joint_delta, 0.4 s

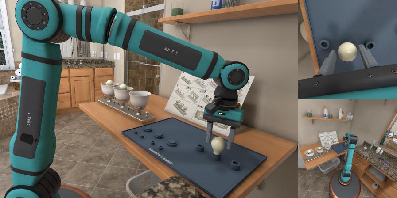R joints 16 5 103 0 71 -55, 677 -171 872, 0 0 -100, -64 77 0, 55. Base. Camera 299 -630 1156, 26 93 -26, 96 -26 5

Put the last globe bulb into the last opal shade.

R500502507500490500500
